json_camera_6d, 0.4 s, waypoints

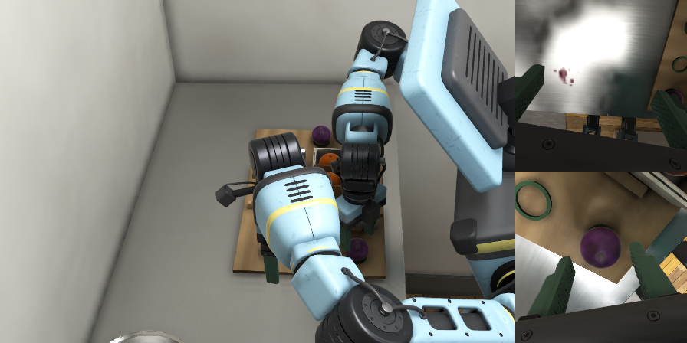R 206 134 1476, 7 74 67, 78 -46 43, 57. L 40 134 1225, 6 75 66, 24 -66 71, 110. Base. Camera 2074, -6 -75 -66
{"right": {"position": [0.206, 0.134, 1.476], "rotation": [-0.626, -0.489, 0.607, 0.777, -0.460, 0.430], "gripper": 0.057}, "left": {"position": [0.040, 0.134, 1.225], "rotation": [-0.968, -0.119, 0.222, 0.245, -0.656, 0.714], "gripper": 0.110}, "base": [0.000, 0.000, 0.000]}

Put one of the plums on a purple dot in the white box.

{"right": {"position": [0.207, 0.152, 1.491], "rotation": [-0.632, -0.487, 0.603, 0.773, -0.453, 0.445], "gripper": 0.052}, "left": {"position": [0.040, 0.135, 1.226], "rotation": [-0.968, -0.119, 0.223, 0.245, -0.656, 0.714], "gripper": 0.110}, "base": [0.000, 0.000, 0.000]}
